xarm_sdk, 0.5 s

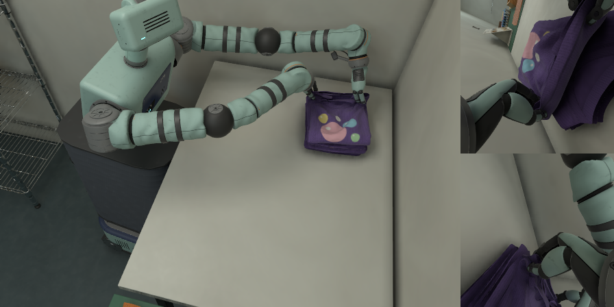R 598 248 92, 47 13 -87, -21 98 3, 4, tips 12 31 104, 17 47 105, 3 48 105. L 752 285 94, 36 17 -92, -20 97 10, 2, tips 12 -31 104, 18 -47 105, 3 -46 105. Base. Camera 676 -770 1018, -22 58 -79, 94 35 0
right.set_servo_cartesian([597.8, 248.1, 91.7, 177.9, 29.0, -168.8])
right.set_gripper_position(40)
right.move_thumb(12.4, 31.0, 104.3)
right.move_index(17.2, 47.0, 105.4)
right.move_middle(3.2, 47.7, 105.2)
left.set_servo_cartesian([752.3, 285.1, 93.8, 173.5, 22.9, -170.7])
left.set_gripper_position(26)
left.move_thumb(12.3, -31.3, 104.2)
left.move_index(18.0, -46.6, 105.2)
left.move_middle(3.1, -46.1, 104.9)
base.move(0.0, 0.0, 0.0)

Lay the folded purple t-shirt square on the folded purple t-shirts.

right.set_servo_cartesian([594.6, 256.1, 83.0, 177.9, 29.0, -168.8])
right.set_gripper_position(0)
right.move_thumb(13.4, 42.8, 100.1)
right.move_index(16.8, 39.2, 102.2)
right.move_middle(3.4, 43.7, 103.2)
left.set_servo_cartesian([750.6, 288.4, 83.9, 173.7, 22.4, -170.2])
left.set_gripper_position(0)
left.move_thumb(13.7, -42.4, 100.7)
left.move_index(17.2, -38.6, 102.3)
left.move_middle(3.4, -43.9, 103.5)
base.move(-0.1, -0.2, 0.0)
